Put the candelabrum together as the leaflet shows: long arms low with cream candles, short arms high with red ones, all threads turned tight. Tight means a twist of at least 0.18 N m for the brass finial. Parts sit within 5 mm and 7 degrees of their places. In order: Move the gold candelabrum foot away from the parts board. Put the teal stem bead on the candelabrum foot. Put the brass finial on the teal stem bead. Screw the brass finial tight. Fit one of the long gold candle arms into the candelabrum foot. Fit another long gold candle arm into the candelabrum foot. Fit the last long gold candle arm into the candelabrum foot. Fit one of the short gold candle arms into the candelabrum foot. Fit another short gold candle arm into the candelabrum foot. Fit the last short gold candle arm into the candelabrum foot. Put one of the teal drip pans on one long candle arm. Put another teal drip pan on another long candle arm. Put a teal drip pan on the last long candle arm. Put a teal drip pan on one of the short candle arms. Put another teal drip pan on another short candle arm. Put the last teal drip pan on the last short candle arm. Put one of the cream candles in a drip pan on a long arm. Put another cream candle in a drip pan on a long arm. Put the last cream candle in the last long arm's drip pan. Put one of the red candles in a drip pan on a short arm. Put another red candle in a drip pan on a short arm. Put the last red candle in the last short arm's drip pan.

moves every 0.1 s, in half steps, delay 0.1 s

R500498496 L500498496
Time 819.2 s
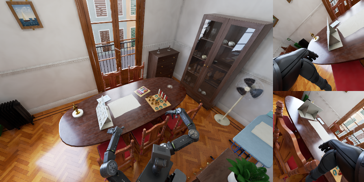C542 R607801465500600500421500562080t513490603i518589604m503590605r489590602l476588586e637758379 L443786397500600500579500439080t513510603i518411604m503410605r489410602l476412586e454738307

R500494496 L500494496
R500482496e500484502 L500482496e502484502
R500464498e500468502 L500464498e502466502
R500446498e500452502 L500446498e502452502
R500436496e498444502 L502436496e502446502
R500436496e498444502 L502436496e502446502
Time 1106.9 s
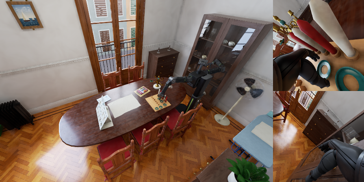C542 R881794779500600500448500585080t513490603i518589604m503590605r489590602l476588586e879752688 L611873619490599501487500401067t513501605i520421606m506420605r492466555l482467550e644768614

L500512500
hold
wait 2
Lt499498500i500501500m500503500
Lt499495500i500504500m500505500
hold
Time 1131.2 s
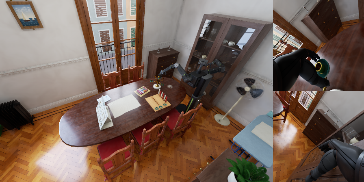C542 R881795779500600500448500585080t513490603i518589604m503590605r489590602l476588586e879751688 L629839739499600495512495401066t513500604i520421605m505421605r491466552l482468547e684748699

L500438498r500500502e513462484
L500440496r500500502e511464484
L500458496e506474488
hold
Lr500500501
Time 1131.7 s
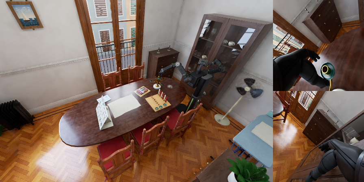C542 R881795779500600500448500585080t513490603i518589604m503590605r489590602l476588586e879752688 L629829739499600495513496401066t513500604i520421605m505421605r491466555l482467550e686742696

L498498498
hold
hold
L500476496t500501500i500499500m500499500
L500450498e510472486
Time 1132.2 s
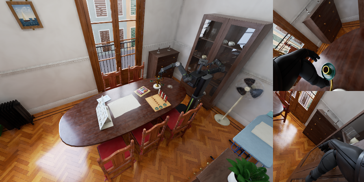C542 R881795779500600500448500585080t513490603i518589604m503590605r489590602l476588586e879752688 L629828739499600495512496401066t513500604i520421605m505421605r491466555l482467550e686741696

L500412498e517452475
L500386496e519440463
L498368486500498500500e522432453
L497364472500494500500e522428445
L492378440500486500500e520424433
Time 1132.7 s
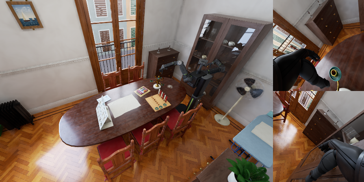C542 R881795779500600500448500585080t513490603i518589604m503590605r489590602l476588586e879752688 L629805738499600496514496401068t513501604i520421605m505420605r491466555l482467550e690729688

L489402410500480500500e517424421
L486446381500474498500e509432412
L486488365500472498500e506448424
L487524359500470498500e498464438
L487544359500470500500
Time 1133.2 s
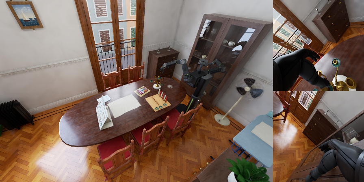C542 R881795779500600500448500585080t513490603i518589604m503590605r489590602l476588586e879752688 L626794715500600496531497405068t513501604i520421605m505420605r491466555l482467550e692715672

L487554361500470500500
L487560361500470500500
L487560361500470500500
L487562359500470500500
L487562361498470498500e460502441
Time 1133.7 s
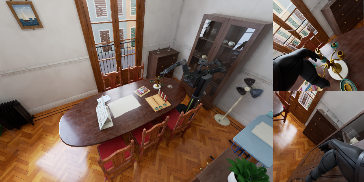C542 R881795779500600500448500585080t513490603i518589604m503590605r489590602l476588586e879752688 L623806686500600498551498414068t513501604i520421605m505420605r491466555l482467550e686712656

L487562361498470498500e461512471
L487562361498470500500e460522503
L487560361498470500500e453534522
L485558361498470502500e443544528
L485558359498470502500e436546504
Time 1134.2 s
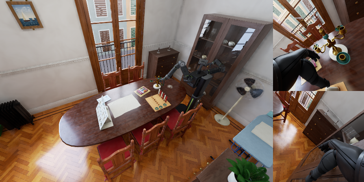C542 R881795779500600500448500585080t513490603i518589604m503590605r489590602l476588586e879752688 L621818658502600499568498427068t513501604i520421605m505420605r491466555l482467550e676716654

L485558359498470502500
L485560359498470502500
L487560359500470502500
L487558359500470502500
L487558359498468502500e445552422
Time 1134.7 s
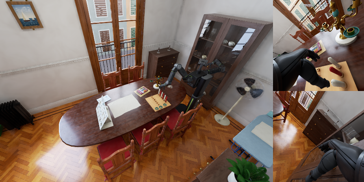C542 R881795779500600500448500585080t513490603i518589604m503590605r489590602l476588586e879752688 L617831630501600500582499443068t513501604i520421605m505420605r491466555l482467550e662726644

L487558361498468502500e449556420
L487560361498470500500e455560418
L487560361498470502500
L487560361498470502500
L487558361498470502500
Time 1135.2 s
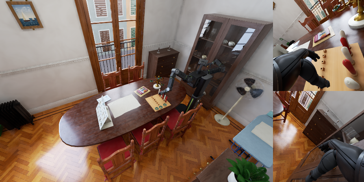C542 R881794779500600500448500585080t513490603i518589604m503590605r489590602l476588586e879752689 L614843601501600500593499462068t513501604i520421605m505420605r491466555l482467550e652739627

L487558361498470502500
L486558363498470502500
L488562374498470502500
L490564388498474502500
L493562422498482502500
